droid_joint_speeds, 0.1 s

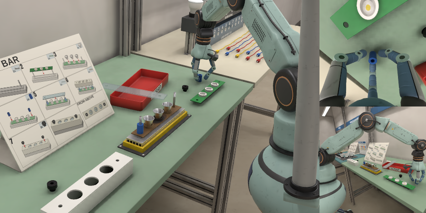R joints 43 48 69 7 57 -76, 440 -430 23, -1 -1 -100, 87 49 -1, 33, tips 0 -25 146, 21 12 146, -21 12 146. Torso joints 256. Base. Camera -145 1024 647, 42 -79 -45, -87 -49 5

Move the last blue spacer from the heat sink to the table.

[0.01, -0.19, 0.00, -0.01, 0.19, 0.01, 0.76, 0.000, 0.000, 0.000, 0.000, 0.000, 0.000, 0.000, 0.000, 0.000, 0.000, 0.000, 0.000, 0.00]
